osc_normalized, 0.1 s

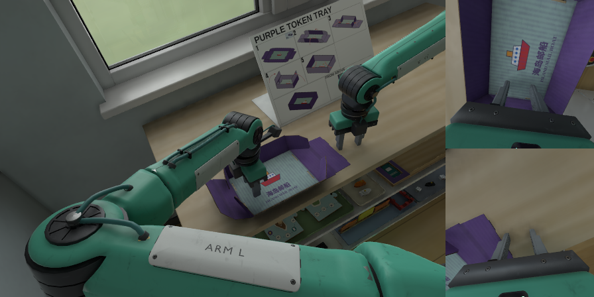R 495 -31 14, 1 -5 -100, -30 -95 4, 43. L 508 286 29, 1 -1 -100, -100 3 -1, 44. Base. Camera 109 440 633, 67 -17 -72, -42 -89 -18

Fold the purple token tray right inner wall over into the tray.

[0.000, 0.000, 0.000, 0.000, 0.000, 0.000, 0.20, 0.000, 0.000, 0.000, 0.000, 0.000, 0.000, 0.21, 0.000, 0.000, 0.000]
